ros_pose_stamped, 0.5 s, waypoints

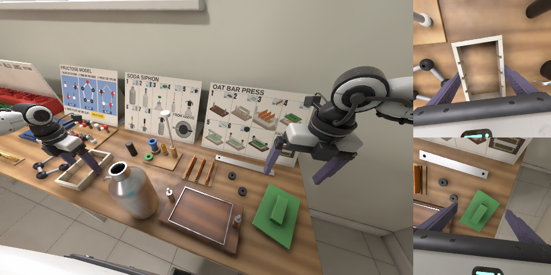R 421 -180 146, 0 0 -100, 0 -100 0, 128. L 372 575 23, 0 0 -100, -3 -100 0, 107. Base. Head 12 43. Camera 151 17 503, 72 15 -68, 21 -98 0
right_pose: {position: {x: 0.4207, y: -0.1800, z: 0.1462}, orientation: {x: -1.000, y: 0.000, z: 0.000, w: 0.001}}
right_gripper: {position: 0.1280}
left_pose: {position: {x: 0.3725, y: 0.5751, z: 0.0231}, orientation: {x: 1.000, y: -0.016, z: -0.001, w: 0.001}}
left_gripper: {position: 0.1074}
base: {forward: 0.0000, left: 0.0000, turn_left: 0.000}
head: {pan: 0.212, tilt: 0.750}

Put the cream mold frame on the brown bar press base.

left_pose: {position: {x: 0.3503, y: 0.4649, z: 0.1624}, orientation: {x: 0.977, y: -0.211, z: 0.000, w: 0.000}}
left_gripper: {position: 0.0960}
